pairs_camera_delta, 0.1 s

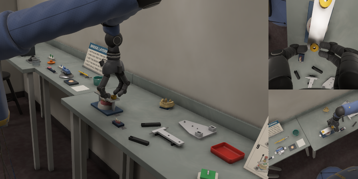R -98 31 1400, -3 94 33, 71 -21 67, 33, tips 0 -28 158, 15 27 160, -15 27 160. Camera 1413, 4 -94 -34

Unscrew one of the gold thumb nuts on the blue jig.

position x=+0 y=+6 z=+2 rotation rx=+0.2 ry=+0.0 rz=-0.1 grip=-4 thumb thumb_x=+0 thumb_y=+3 thumb_z=-1 index index_x=+0 index_y=-3 index_z=-1 middle middle_x=+0 middle_y=-3 middle_z=-1
